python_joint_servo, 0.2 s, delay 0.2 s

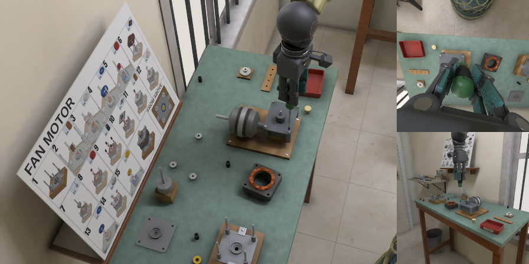R joints 125 33 53 120 -70 -63 86, 613 -71 250, -1 0 -100, 22 97 0, 31. Torso joints 718. Camera 446 786 1278, 27 -53 -80, -93 -34 -9
arm.servo_j([2.178, 0.567, 0.931, 2.091, -1.227, -1.104, 1.499])
arm.gripper.move(0.031)
torso.move(0.718)

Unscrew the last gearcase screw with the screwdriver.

arm.servo_j([2.206, 0.539, 0.878, 2.092, -1.207, -1.050, 1.915])
arm.gripper.move(0.020)
